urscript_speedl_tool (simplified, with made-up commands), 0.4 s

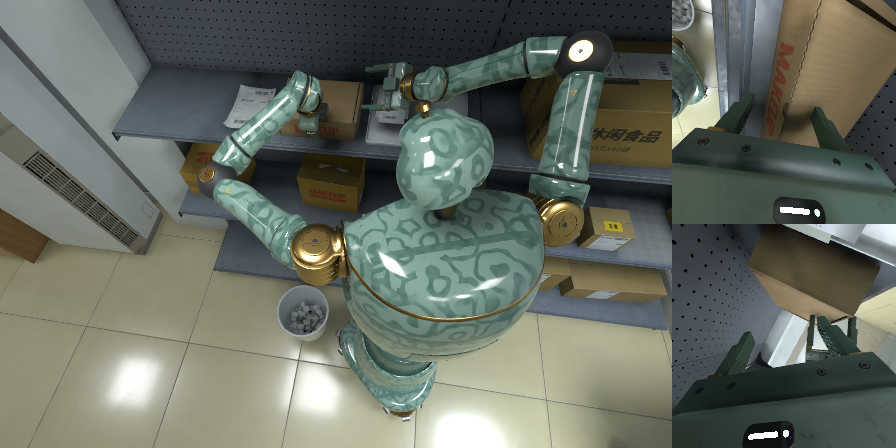R 55 690 812, -78 41 47, -13 63 -76, 88. L -94 765 764, 7 91 41, 14 -42 90, 80. Base. Camera 1932, -4 87 49, 100 5 0

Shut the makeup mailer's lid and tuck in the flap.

right: speedl(in_tool([0.026, 0.046, -0.019, 0.27, 0.41, -0.13]), a=5)
right: rq_move(90)
left: speedl(in_tool([-0.002, 0.056, -0.139, 0.00, -0.11, 0.09]), a=5)
left: rq_move(70)
set_base([0.000, 0.000, 0.000])
